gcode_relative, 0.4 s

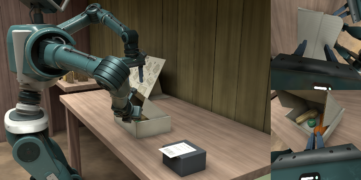R 389 -147 103, 53 64 -55, 77 -64 0, 8. L 432 -51 246, 9 0 -100, -99 -6 -9, 60. Base. Camera -62 -1282 543, 36 90 -25, 93 -38 -1

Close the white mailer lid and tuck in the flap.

T1 G91 G1 X16.4 Y4.9 Z-6.7 A-0.6 B0.6 C26.0 S0.0
T2 G91 G1 X0.0 Y0.0 Z0.0 A0.0 B0.0 C0.0 S59.7
